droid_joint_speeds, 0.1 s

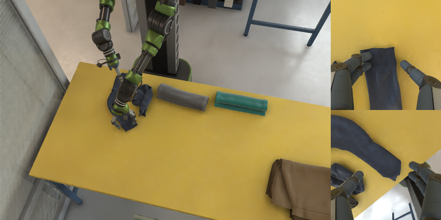R joints -11 -17 105 29 -53 136, 412 -105 879, 6 6 -100, -71 -70 -9, 95, tips 0 -57 146, 12 55 147, -12 55 147. L joints -21 33 31 22 -23 124, 675 19 822, 25 18 -95, 60 -80 0, 60, tips 0 39 146, 12 -38 147, -12 -38 147. Torso joints 769. Base. Camera 1323 444 2328, -45 -14 -88, -24 97 -3

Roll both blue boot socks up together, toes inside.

[-0.01, -0.01, 0.01, 0.00, 0.01, 0.01, 0.25, 0.000, 0.000, 0.000, 0.000, 0.000, 0.000, 0.000, 0.000, 0.000, 0.00, 0.00, 0.01, 0.00, 0.00, 0.00, 0.52, 0.000, 0.000, 0.000, 0.000, 0.000, 0.000, 0.000, 0.000, 0.000, 0.000, 0.000, 0.000, 0.00]
